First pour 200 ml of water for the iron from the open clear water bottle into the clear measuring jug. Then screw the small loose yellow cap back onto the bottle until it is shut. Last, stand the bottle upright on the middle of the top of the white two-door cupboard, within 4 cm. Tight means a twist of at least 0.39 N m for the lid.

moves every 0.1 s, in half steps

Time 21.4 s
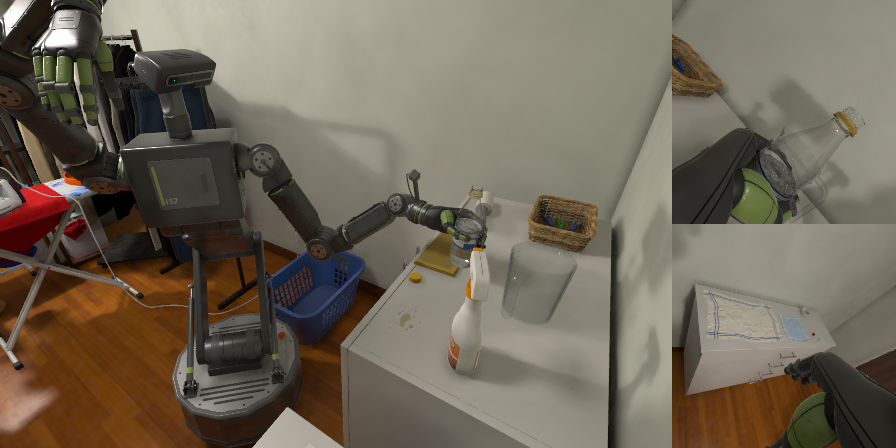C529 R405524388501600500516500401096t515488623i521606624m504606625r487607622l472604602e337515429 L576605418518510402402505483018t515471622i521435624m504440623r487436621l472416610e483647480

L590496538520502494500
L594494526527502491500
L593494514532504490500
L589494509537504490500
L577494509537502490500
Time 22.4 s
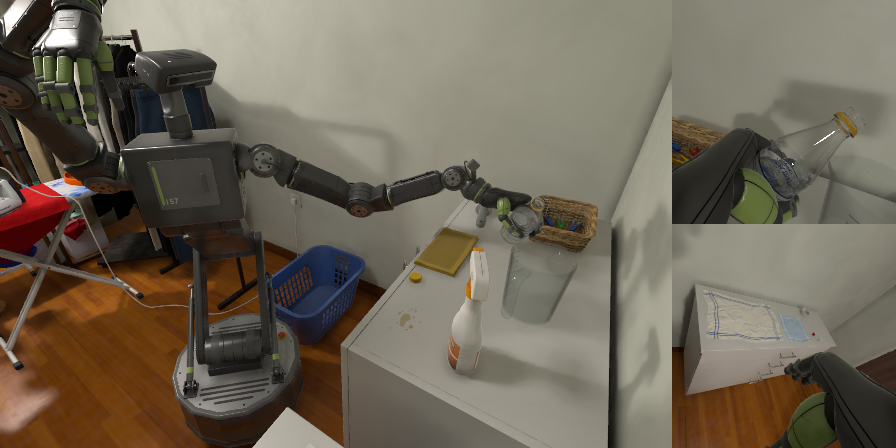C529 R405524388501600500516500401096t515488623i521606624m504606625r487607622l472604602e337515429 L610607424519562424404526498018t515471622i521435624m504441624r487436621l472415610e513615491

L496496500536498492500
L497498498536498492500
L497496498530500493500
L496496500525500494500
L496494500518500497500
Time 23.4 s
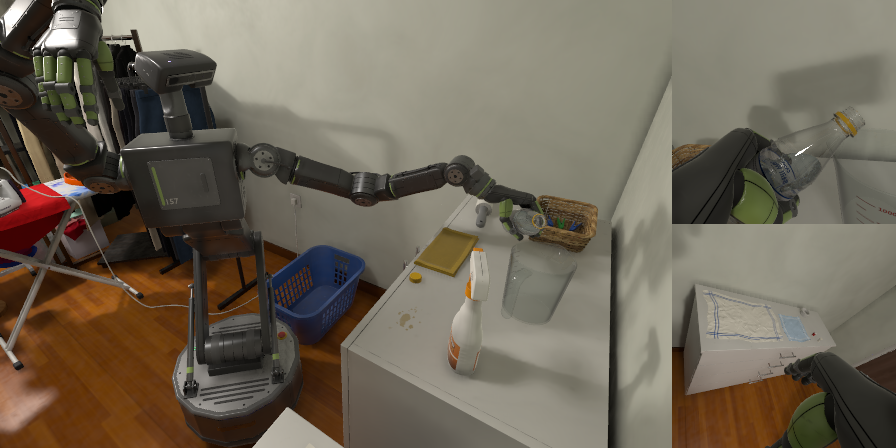C529 R406524388501600500516500401096t515488623i521606624m504606625r487607622l472604602e337515429 L610608424524581446405532506018t515471622i520435624m504441624r488436621l472414610e517607492

hold
Lt502474491i500516495m500507497
hold
L494494501
hold
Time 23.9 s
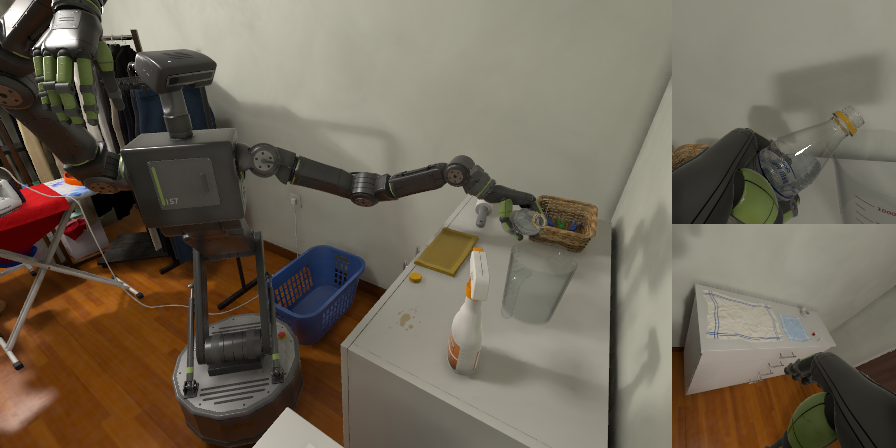C529 R406524388501600500516500401096t515488623i521606624m504606625r487607622l472604602e337515429 L610608424524581446405532506018t516471622i520435623m504441624r488436621l472414610e517607492

hold
hold
L495492504507496500500
L491490506516492501500
L491488506519492500500
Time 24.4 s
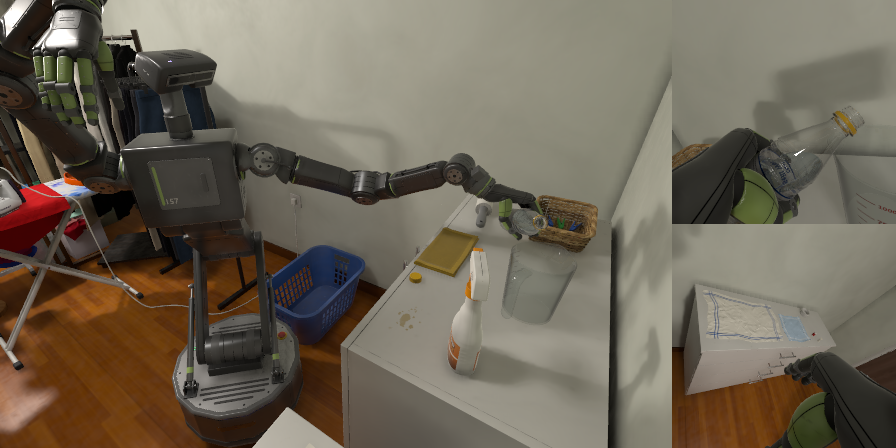C529 R406524388501600500516500401096t515488623i521606624m504606625r487607622l472604602e337515429 L609608424525585453405531505018t516471622i520435623m504441624r488436621l472414610e517606492

L492488505522492499500
L494488506525494497500t501475492r501507497l500499500
L496486510530498493500i500515496l500501500e511460502
L498486511533500492500l500499500e508462498
L498482511533500492500t504467487i500518495m500509497r500503499l500501500
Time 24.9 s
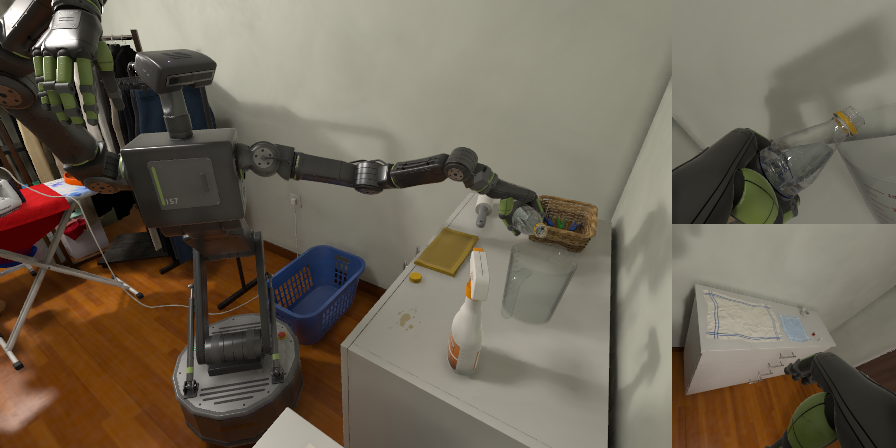C529 R406524388501600500516500401096t515488623i521606624m504606625r487607622l472604602e337515429 L609606427530592477406533510018t516471622i521435624m504441624r488436621l472412610e520597492

L496480510529500495500i499520494m500510496
L496478507525500494500
L496480502519500496500
L496486502514500497500
L496488502
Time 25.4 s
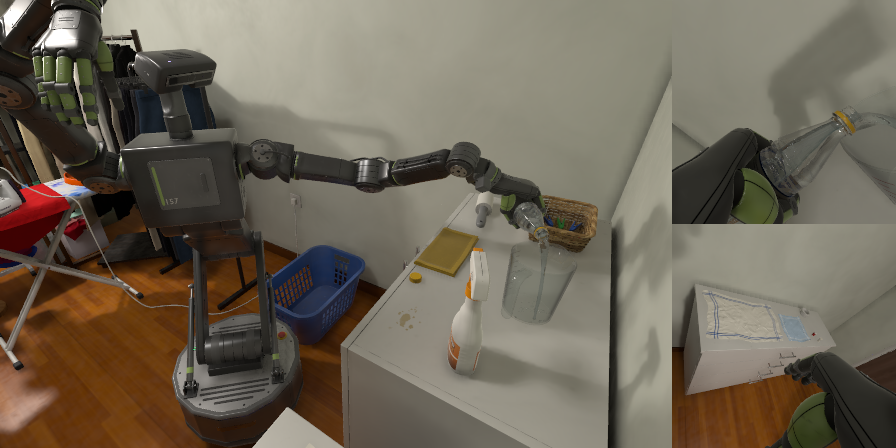C529 R405524387501600500516500401096t515488623i521606624m504606625r487607622l472604602e337515429 L609603428534594495407534516016t516470622i520435624m503442624r488436621l472414610e520594487

L496492502503500499500
L496492502
L496494502503500499500
hold
L496494502
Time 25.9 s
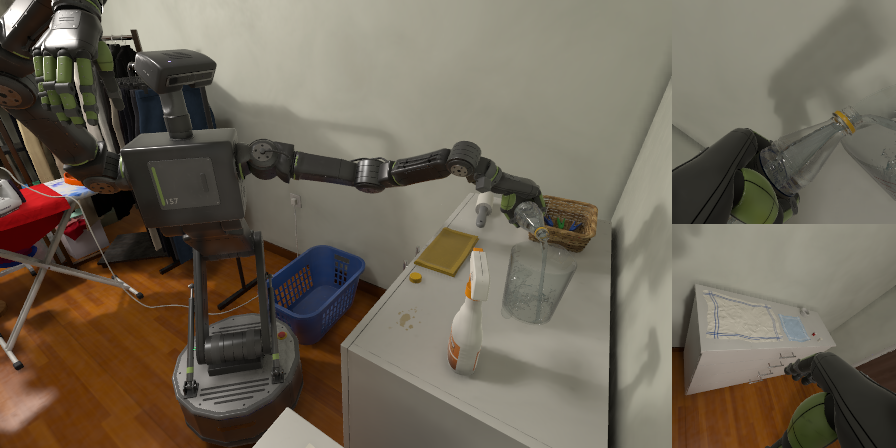C529 R405524388501600500516500401096t515488623i521606624m504606625r487607622l472604602e337515429 L609603428534594496407534516016t516470622i520435624m503442624r488436621l472414610e520593486

L496492502
L496492502503500499500
hold
L494494501
L496492502503500499500
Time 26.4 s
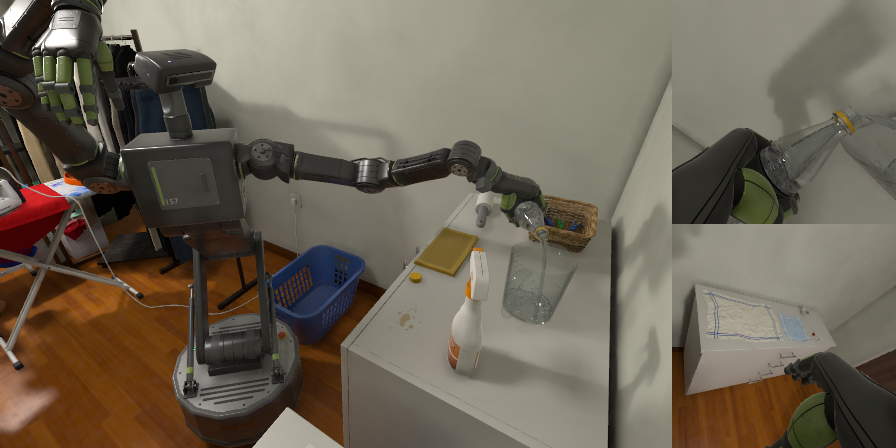C529 R405524388501600500516500401096t515488623i521606624m504606625r487607622l472604602e337515429 L609602428534594498407534517016t516469621i520435624m503442624r488436621l472414610e520593485

L496492502
hold
L496494502501500498500
L496492502503500499500
hold
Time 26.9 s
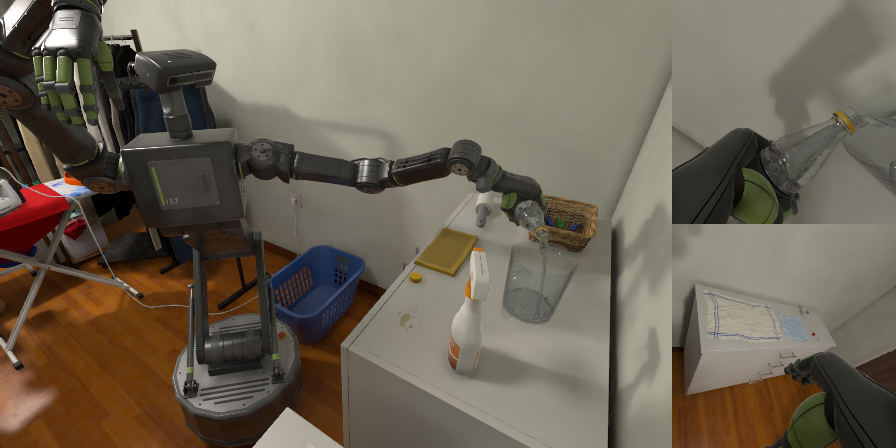C529 R405524388501600500516500401096t515488623i521606624m504606625r487607622l472604602e337515429 L609601428535594500408534518016t516469621i520435624m503442624r488436621l472414610e520593484

L497494501
L497494501503500499500
L496494502
L496492502501500498500
L498492503501500498500
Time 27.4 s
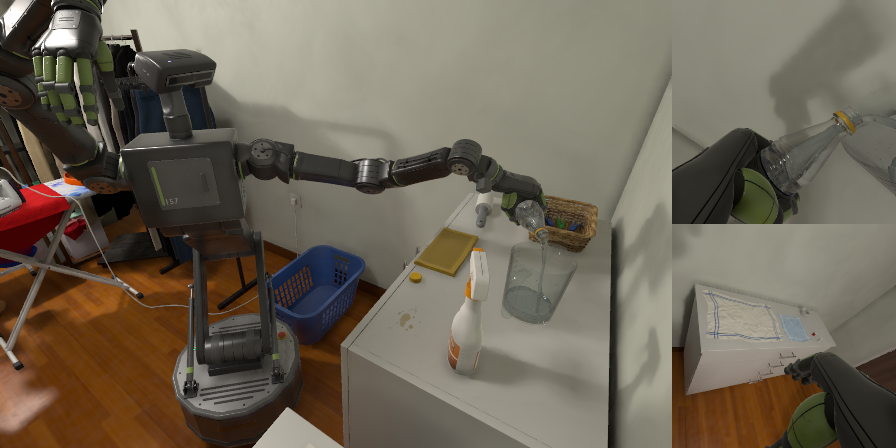C529 R405524388501600500516500401096t515488623i521606624m504606625r487607622l472604602e337515429 L609601428535594501408534518016t516469621i520435624m503442624r488436621l472414610e520593483

L496492502503500499500
L496494502
hold
L496494502503500499500
hold
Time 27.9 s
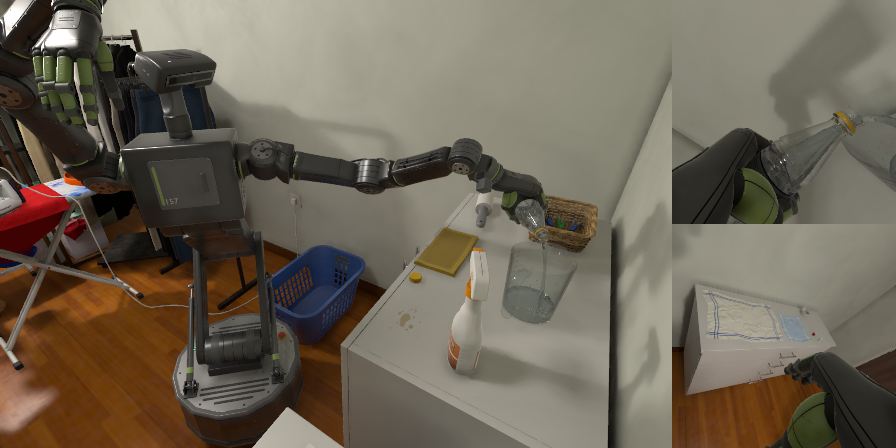C529 R405524388501600500516500401096t515488623i521606624m504606625r487607622l472604602e337515429 L609600428535593503408534519016t516469621i520435624m503442624r488437621l472414610e520593483

hold
L496494502501500498500
L496494502503500499500
L496496502500500500500
L496506502489500503500
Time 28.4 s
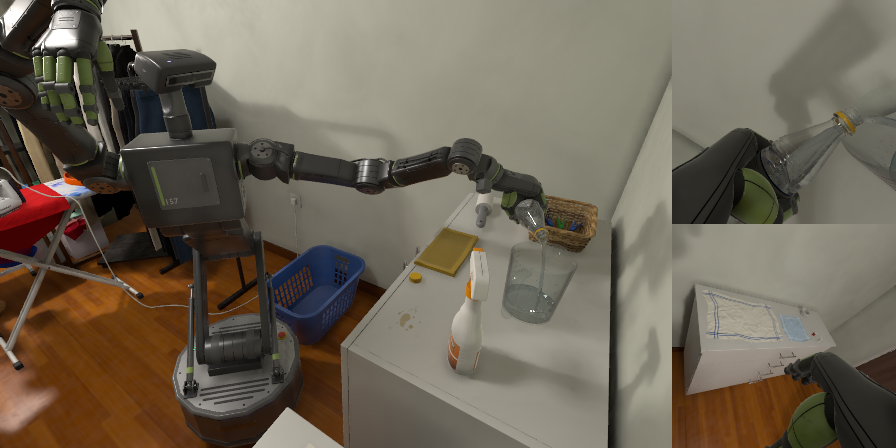C529 R405524387501600500516500401096t515488623i521606624m504606625r487607622l472604602e337515429 L609601428535593503408534519016t516469621i520435624m503442624r488437621l472414610e520593482

L498516503479500503500
L498518503475500506500
L497518501475500506500
L496514500475500506500
L496508500478500505500
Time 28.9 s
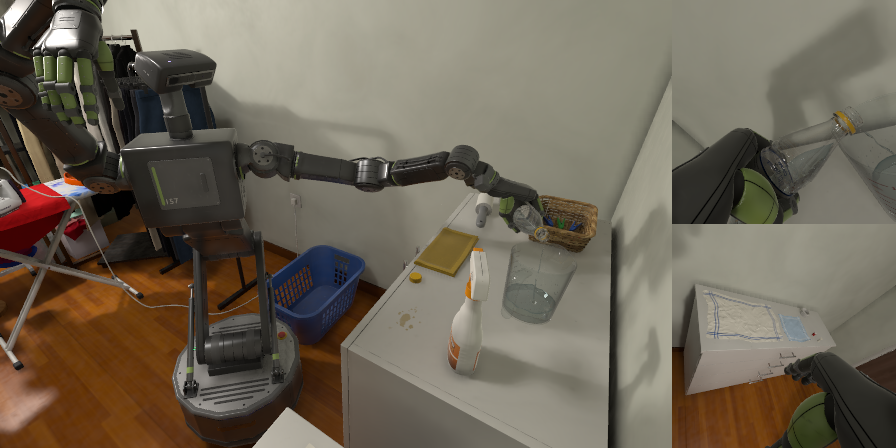C529 R406524388501600500516500401096t515488623i521606624m504606625r487607622l472604602e337515429 L609606427531593482406533511015t516469621i520435624m503442624r488437621l472414610e520595490

L497500501486500503500e498498518
L496498502
hold
hold
hold
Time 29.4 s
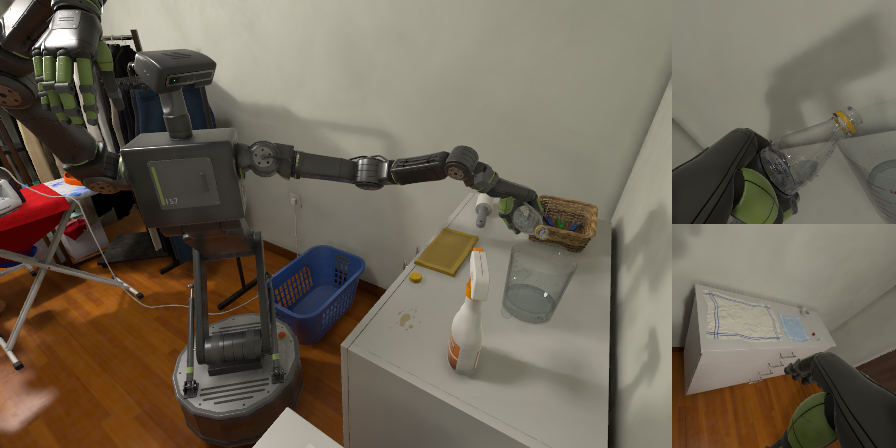C529 R405524388501600500516500401096t515488623i521606624m504606625r487607622l472604602e337515429 L609606427530593478406533510015t516469621i520435624m503442624r488437621l472414610e520594492

hold
hold
L498498503
hold
hold
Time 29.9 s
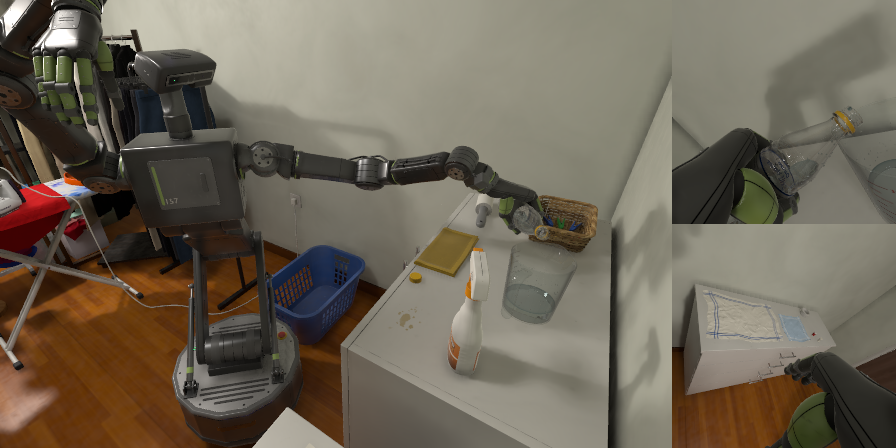C529 R405524388501600500516500401096t515488623i521606624m504606625r487607622l472604602e337515429 L609607427530593479406533510015t516469621i520435624m503442624r488437621l472414610e520594492

hold
hold
hold
hold
hold
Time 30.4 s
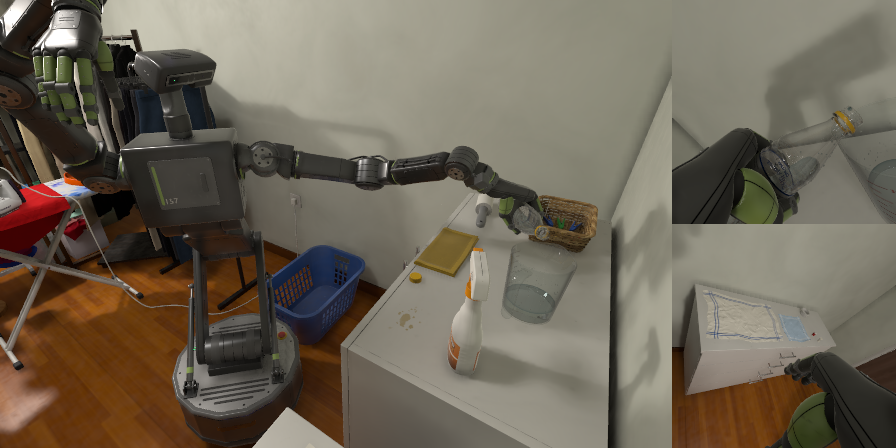C529 R405524388501600500516500401096t515488623i521606624m504606625r487607622l472604602e337515429 L609607427530593479406533510015t516469621i520435624m503442624r488437621l472414610e520594492

hold
hold
hold
hold
hold
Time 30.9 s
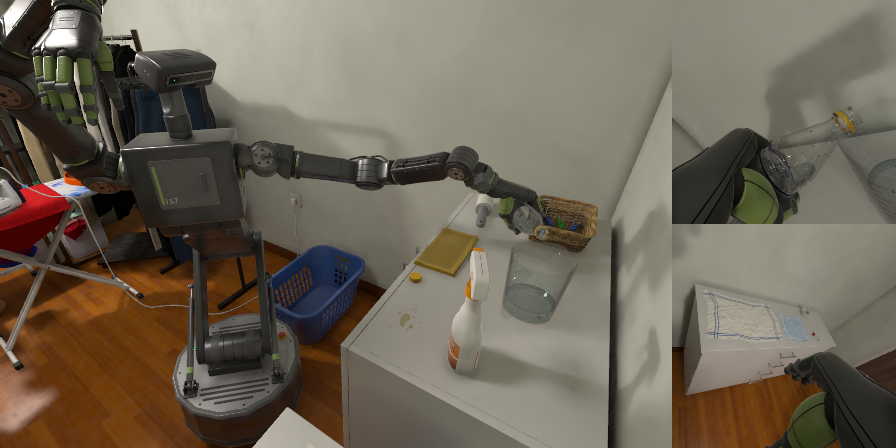C529 R405524388501600500516500401096t515488623i521606624m504606625r487607622l472604602e337515429 L609607427530593479406533510015t516469621i520435624m503442624r488437621l472414610e520594492

hold
hold
hold
hold
L497496501496500500500
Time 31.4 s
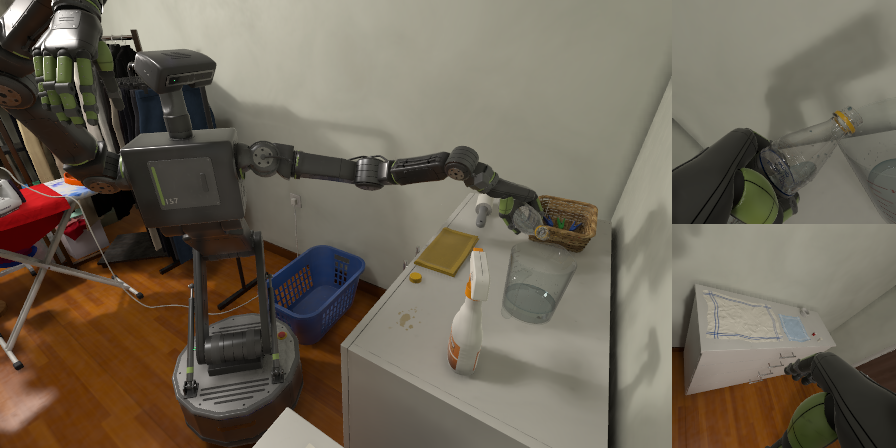C529 R405524388501600500516500401096t515488623i521606624m504606625r487607622l472604602e337515429 L609606427530593478406533510015t516469621i520435624m503442624r488437621l472414610e520594492

L496498500490502501500
L494500498485502502500
L495502497476502504500
L496502495468504506500
L496502495466504505500
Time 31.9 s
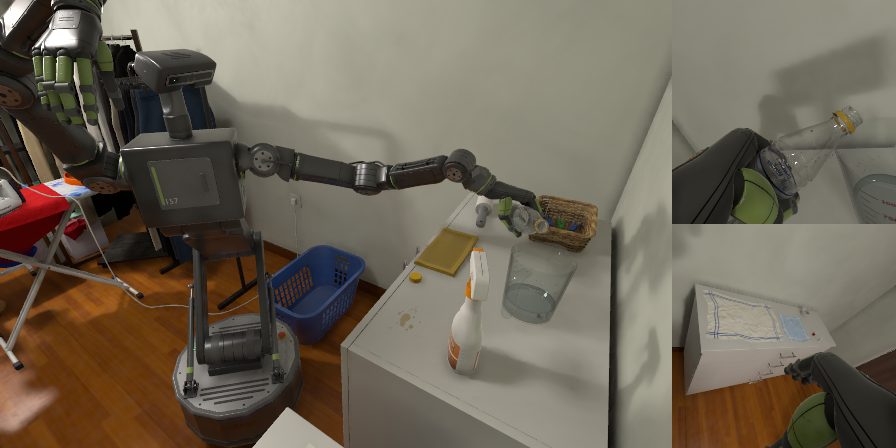C529 R405524388501600500516500401096t515488623i521606624m504606625r487607622l472604602e337515429 L609607425526587458405531506015t516469621i520435624m503442624r488437621l472414610e519599495

L496500495466504505500
L497500498465502506500
L497496501465502506500
L496494502465500506500
L496492502465500506500
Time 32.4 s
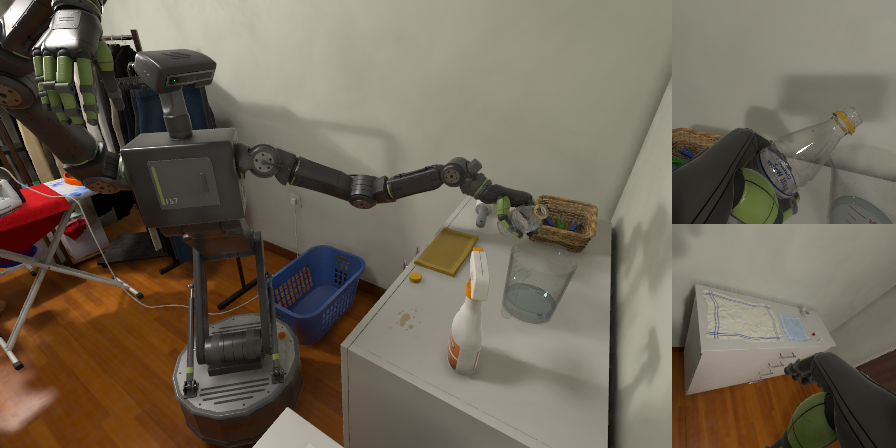C529 R405524388501600500516500401096t515488623i521606624m504606625r487607622l472604602e337515429 L608607424521570431403526497015t516469621i520435624m503442624r488437621l472414610e516610494

L496492502467500508500
L494490501467500508500
L488486500470500507500
L472478492475500506500
L453468480479500503500
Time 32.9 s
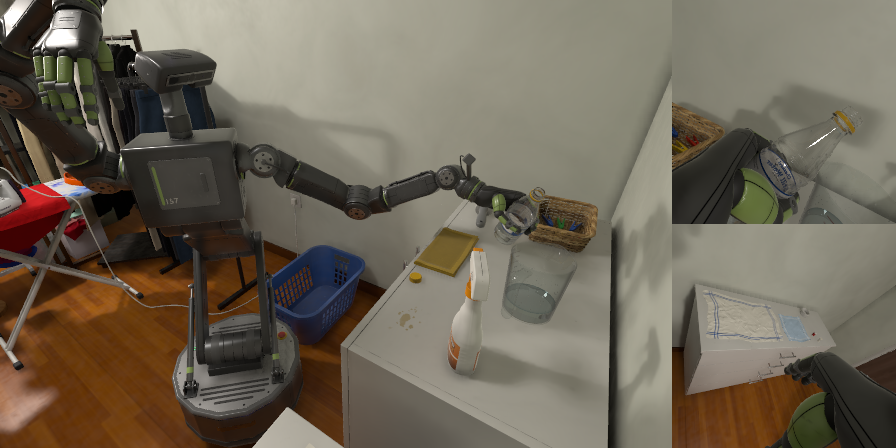C529 R406524388501600500516500401096t515488623i521606624m504606625r487607622l472604602e337515429 L604603422517549414402518491015t516469621i520435624m503442624r488437621l472414610e512618493

L434458470485500502500
L422454463489500503500
L419456460489500503500
L416468461487500501500
L414488460483500504500
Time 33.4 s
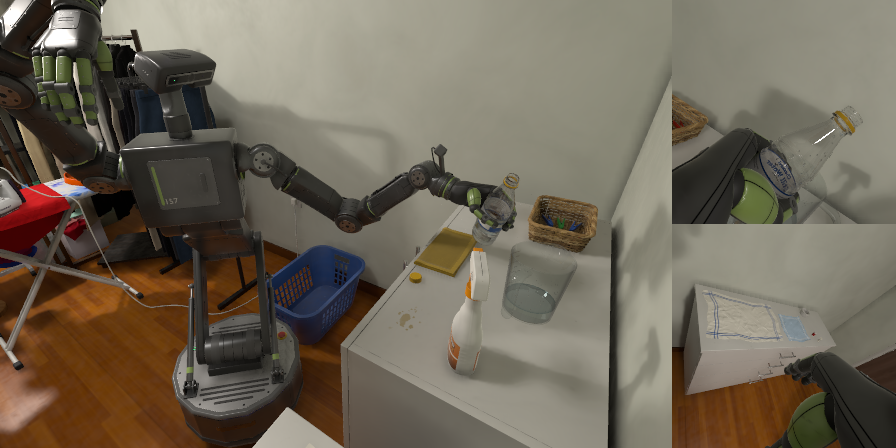C529 R405524388501600500516500401096t515488623i521606624m504606625r487607622l472604602e337515429 L584593412517538409402515488015t516469621i520435624m503442624r488437621l472414610e506628488

L411506458481500504500
L409520457479500503500e439562476
L409528457478500505500
L409532457475502506500
L411532458476502504500
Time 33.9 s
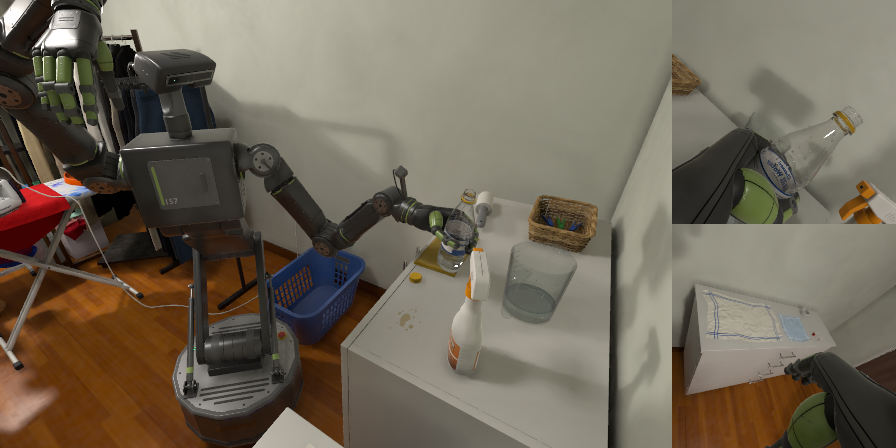C529 R405524388501600500516500401096t515488623i521606624m504606625r487607622l472604602e338515429 L560600399516518403401508486015t516469621i520435624m503442624r488437621l472414610e488644480

L409532457476500504500
L414532460478500505500
L427536466481500504500e416532487
L447538476486500503500e447522514
L470538488493500500500e475514529
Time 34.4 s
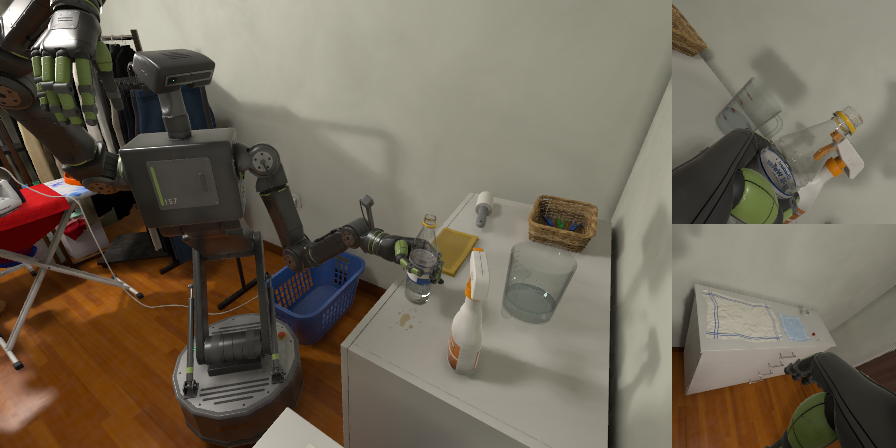C529 R405524387501600500516500401096t515488623i521606624m504606625r487607622l472604602e338515429 L541610390516502401401502484015t516469621i520435624m503442624r488437621l472414610e465655475

L486536496e493508533
L494530501500502500500e498506525
L497520501e496504514
L499512502e497502505
L497506501500500500500e498502503
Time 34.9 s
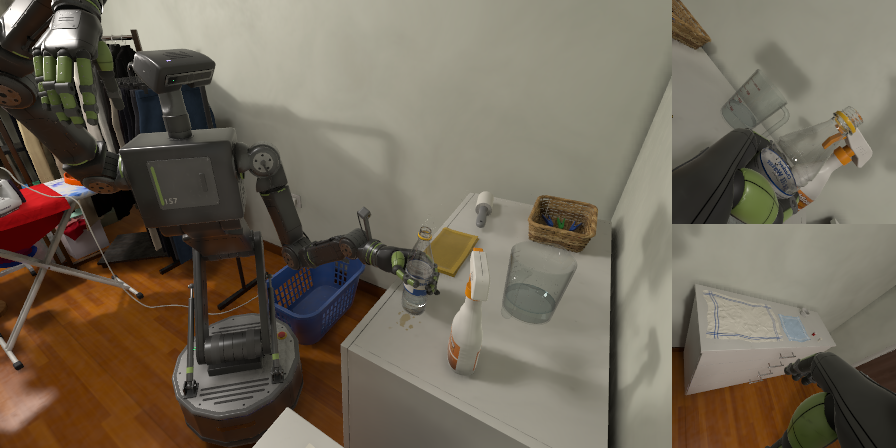C529 R405524388501600500516500401096t515488623i521606624m504606625r487607622l472604602e338515429 L540615390515501401401502485015t517469621i520435624m504442624r488437621l472414610e463656480

L499506502e498502503
L500506500e499500502
Le499500502
hold
Lt502477492i500516496m501508497r500502500
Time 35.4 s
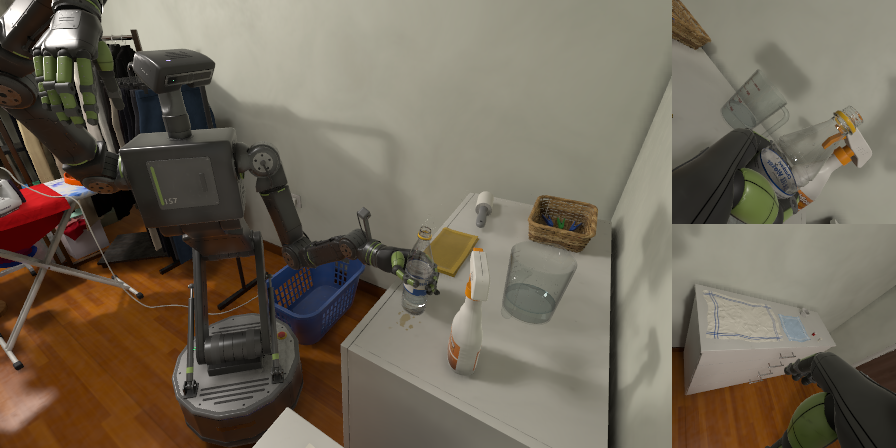C529 R405524388501600500516500401096t515488623i521606624m504606625r487607622l472604602e338515429 L540615390515501401401503485015t517469621i520435624m504442624r488437621l472414610e463656480

Lt500492498i500506499m500503499r500501500
L500504500t500501500i500499500m500499500r500499500l500499500
L500502500t500502500i500498500m500497500r500497500l501500500
L498500499t500503500i499496500m500495500r500495500l500497500
L497498501t498519502i500482501m500480500r500481500l500489496
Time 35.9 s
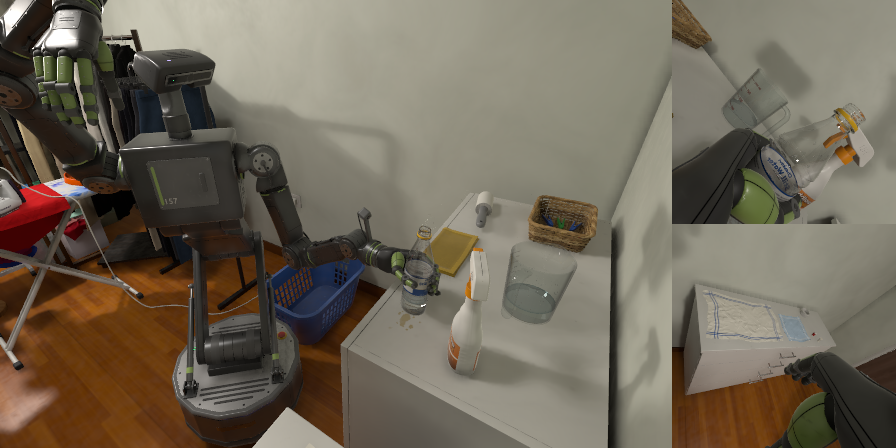C529 R406524388501600500516500401096t515488623i521606624m504606625r487607622l472604602e338515429 L540616390515502401401502485026t517475622i520429625m504437625r488432621l473412609e463656480

Lt498534502i500466500m500467501r500472501l498481492
Lt498536500i501470500m500461501r500471501l500486493
Lt499522498i501485499r500480500l500493496
Lt500508499i501495499r500489499
L499496502r500493499l499498499
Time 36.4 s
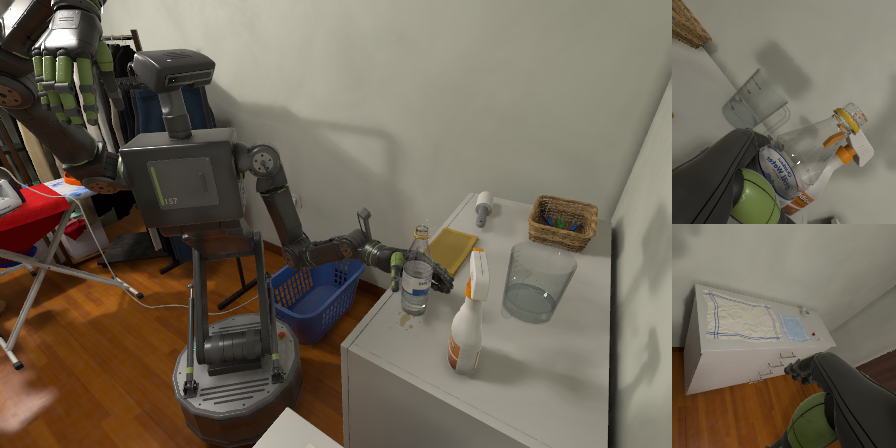C529 R405524388501600500516500401096t515488623i521606624m504606625r487607622l472604602e338515429 L540616390515502401401502485096t515513623i521395625m504394626r488396622l473397603e463656480

hold
hold
L496496510
L495496518
L493496533
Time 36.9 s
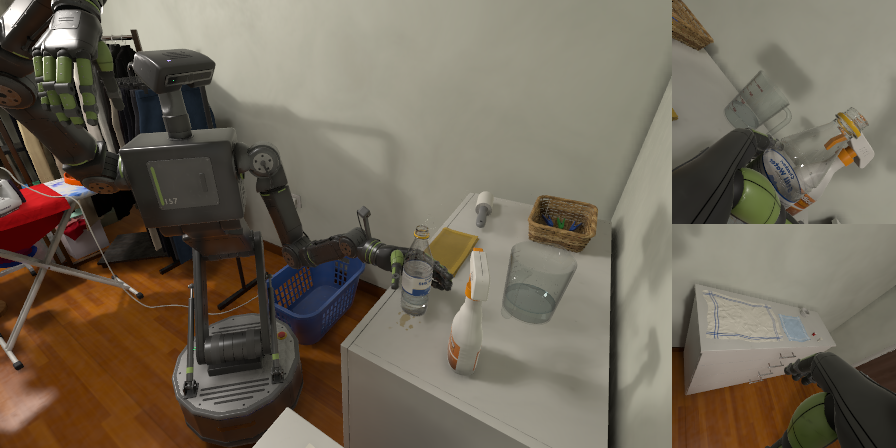C529 R405524388501600500516500401096t515488623i521606624m504606625r487607622l472604602e338515429 L540616392515502401401502485096t515512623i521395624m504394626r488393621l472396602e463656481

L491494549
L489492559
L489488566
L487484572e500500571
L486482574e501496574
